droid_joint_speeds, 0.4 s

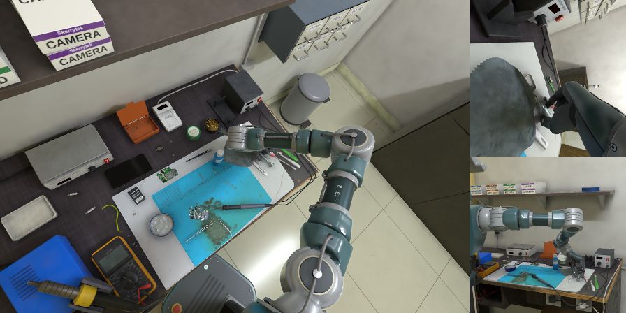R joints 71 87 -104 105 56 -101 107, 262 -529 20, -53 1 -85, -3 -100 1, 6, tips 15 33 124, 15 64 126, 6 43 75, -10 40 66, -21 39 59. Torso joints 632. Camera 290 -48 848, 5 -44 -90, -79 -57 23

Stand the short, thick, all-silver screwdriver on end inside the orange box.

[0.00, 0.00, 0.00, 0.00, 0.00, 0.00, 0.00, 1.00, 0.002, 0.016, -0.006, 0.003, -0.020, -0.006, 0.000, 0.000, -0.006, 0.000, 0.000, -0.006, 0.001, 0.000, -0.003, 0.000]
